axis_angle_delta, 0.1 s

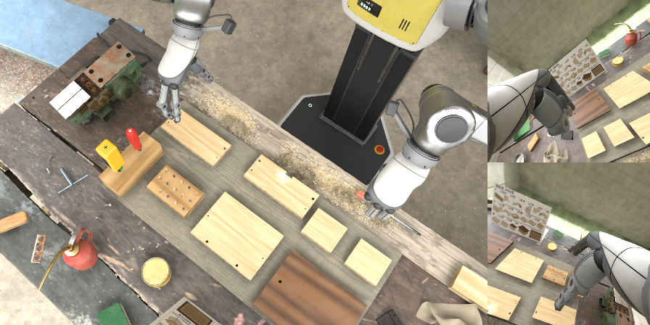R 647 -214 1224, -5 22 -97, 100 -7 -7, 104, tips 9 -10 133, 26 112 135, 7 113 135, -11 43 72. L 614 231 1226, 0 0 -100, -100 0 0, 0, tips 23 -48 87, 19 -51 134, 7 -47 80, -10 -43 71. Base. Camera 999 182 2055, -33 -23 -92, -61 79 2

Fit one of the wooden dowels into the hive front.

right position: 0.1 3.8 -1.0; rotation: 0.87 0.31 -0.38 16.1; thumb: 0.0 0.0 0.0; ring: 0.0 -0.1 0.1
left position: 0.0 0.0 0.1; rotation: 0.19 -0.98 -0.05 0.1; thumb: 0.0 0.0 0.0; index: 0.0 -0.1 0.1; middle: 0.0 0.0 0.0; ring: 0.0 0.0 0.0
base: 0.0 0.0 0.0
